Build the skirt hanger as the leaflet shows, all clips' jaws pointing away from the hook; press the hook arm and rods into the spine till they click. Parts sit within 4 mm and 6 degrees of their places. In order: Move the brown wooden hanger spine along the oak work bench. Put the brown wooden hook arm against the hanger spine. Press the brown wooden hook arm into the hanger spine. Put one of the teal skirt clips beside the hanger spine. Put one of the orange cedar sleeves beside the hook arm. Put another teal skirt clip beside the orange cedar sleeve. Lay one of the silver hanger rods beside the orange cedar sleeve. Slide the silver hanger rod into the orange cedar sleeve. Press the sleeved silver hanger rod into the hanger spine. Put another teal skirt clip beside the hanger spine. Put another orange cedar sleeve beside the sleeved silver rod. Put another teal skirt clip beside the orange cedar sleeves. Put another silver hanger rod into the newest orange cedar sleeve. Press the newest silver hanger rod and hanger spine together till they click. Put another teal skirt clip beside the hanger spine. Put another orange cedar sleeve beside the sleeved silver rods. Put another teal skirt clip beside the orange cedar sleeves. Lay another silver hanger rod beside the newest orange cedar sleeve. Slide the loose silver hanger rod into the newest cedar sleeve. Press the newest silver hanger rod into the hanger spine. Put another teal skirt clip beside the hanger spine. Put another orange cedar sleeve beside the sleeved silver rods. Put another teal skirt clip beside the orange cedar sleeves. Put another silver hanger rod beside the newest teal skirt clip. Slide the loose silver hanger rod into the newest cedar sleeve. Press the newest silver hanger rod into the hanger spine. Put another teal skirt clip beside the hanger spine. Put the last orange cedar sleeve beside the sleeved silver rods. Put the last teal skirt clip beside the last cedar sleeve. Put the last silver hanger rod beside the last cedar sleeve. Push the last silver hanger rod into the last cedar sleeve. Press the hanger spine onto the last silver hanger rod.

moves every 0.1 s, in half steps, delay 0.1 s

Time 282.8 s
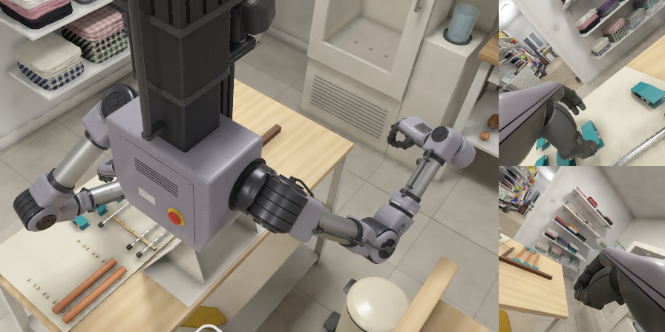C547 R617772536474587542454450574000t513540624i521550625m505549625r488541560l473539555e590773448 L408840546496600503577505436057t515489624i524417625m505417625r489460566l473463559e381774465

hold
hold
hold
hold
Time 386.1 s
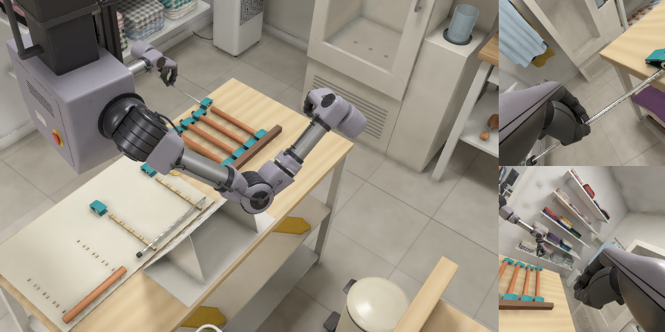C547 R558772566482587546468450581000t514540624i521550625m505550624r488541560l473539555e515773484 L436853695501600500436501423003t515462624i521445625m505444624r488457556l472459551e381791606

hold
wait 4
L501500497
hold
hold
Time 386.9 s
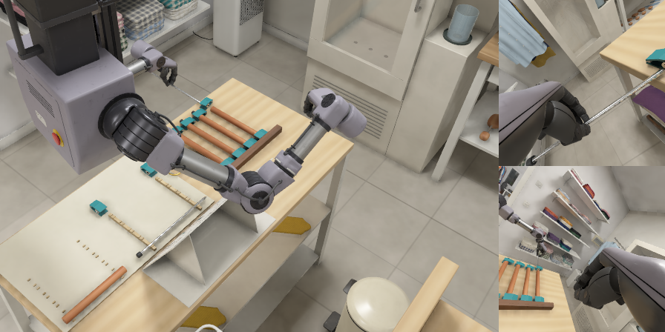C547 R558772566482587546468450581000t514540624i521550625m505550624r488541560l473539555e515773484 L436853695501600500436501423003t515462624i521445625m505444624r488457556l472459551e381791607

Lt501483493m500506498
hold
hold
L500500500497498499500
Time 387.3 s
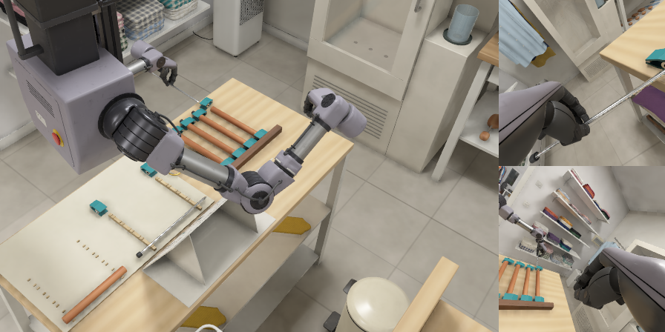C547 R558772566482587546468450581000t514540624i521550625m505550624r488541560l473539555e515773484 L436853695501600500436501423003t514462623i521445625m505443626r488457556l472459551e381791606

hold
L500500500497498499500
hold
hold
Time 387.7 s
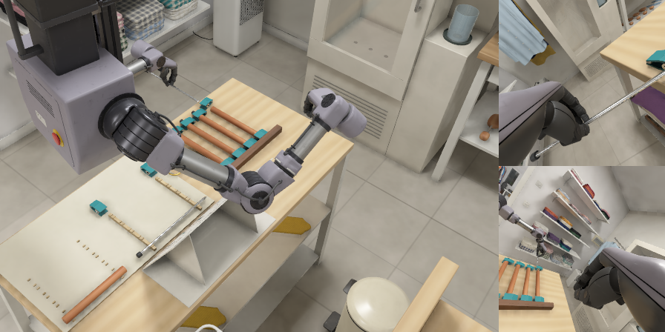C547 R558772566482587546468450581000t514540624i521550625m505550624r488541560l473539555e515773484 L436853695501600498437499422003t514462623i521445625m505443626r488457556l472459551e382791607

hold
Lt503484494m500508496
hold
hold
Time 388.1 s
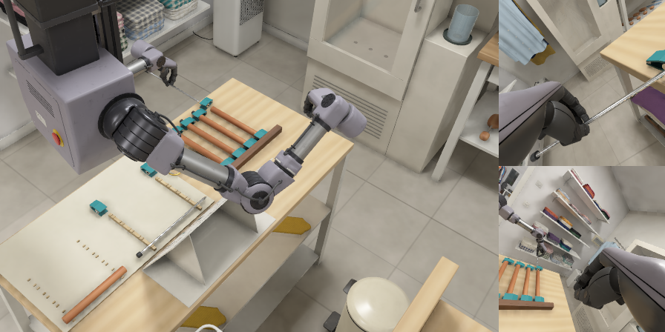C547 R558772566482587546468450581000t514540624i521550625m505550624r488541560l473539555e515773484 L436853695501600498437499422003t514462623i521445625m505443625r488457556l472459551e382791607

L500498500503496501500
L499498498504492502500
L499500498503494501500
L500500500
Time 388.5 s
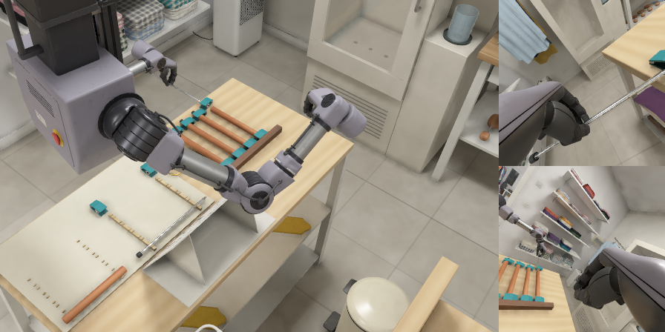C547 R558772566482587546468450581000t514540624i521550625m505550624r488541560l473539555e515773484 L435853695500600500440500420003t514462623i521445625m505444625r488457556l472459551e381792606

hold
hold
hold
L502500499499500503500
L502502499501498504500
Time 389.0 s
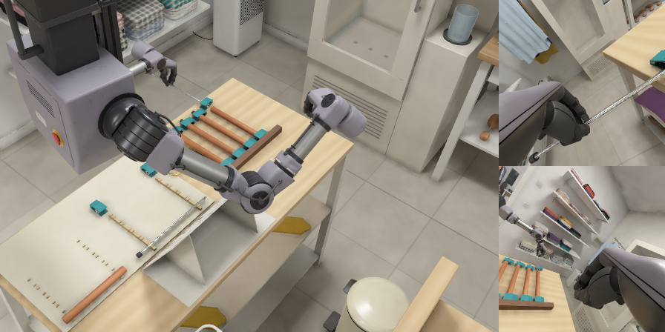C547 R558772566482587546468450581000t514540624i521550625m505550624r488541560l473539555e515773484 L435853695501600500440500420003t514462623i521445625m505444625r488457556l472459551e381792605

hold
L500500500501500502500
hold
hold
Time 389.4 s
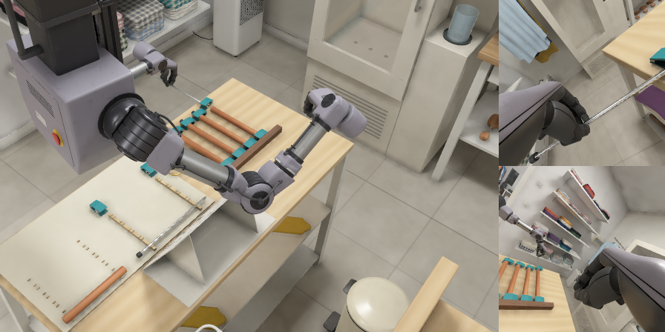C547 R558772566482587546468450581000t514540624i521550625m505550624r488541560l473539555e515773484 L435853695498600501441500419003t514462623i521445625m505444625r488457556l472459551e383792605

hold
L503498498t504484494
L507498493
L511498491
L512500489
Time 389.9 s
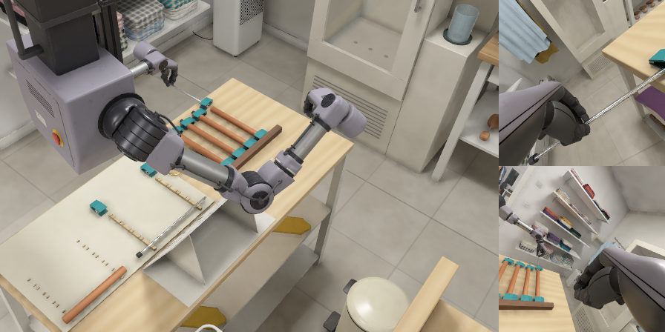C547 R558772566482587547468450581000t514540624i521550625m505550624r488541560l473539555e515773484 L436853694499600501441500419003t515462624i521444625m505444625r488457556l472459551e383792605

L517500486
L519500485
L512500489
hold
